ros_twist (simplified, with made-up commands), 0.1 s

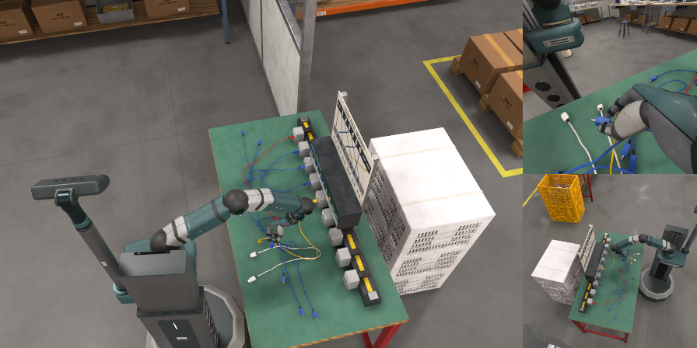R 152 -442 101, -66 23 -72, 55 80 -25, 0, tips 16 37 124, 18 59 126, 7 44 63. Base. Camera -798 -381 1874, 60 -1 -80, -5 -100 -2

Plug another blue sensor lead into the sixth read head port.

twist: {linear: {x: -0.028, y: -0.055, z: 0.032}, angular: {x: -0.58, y: 0.63, z: -0.99}}
gripper: {position: 0.000}
thumb: {thumb_x: 0.009, thumb_y: 0.032, thumb_z: -0.021}
index: {index_x: 0.007, index_y: -0.034, index_z: -0.024}
middle: {middle_x: 0.000, middle_y: 0.000, middle_z: 0.000}
cmd_vel: {linear: {x: 0.000, y: 0.000}, angular: {z: 0.00}}
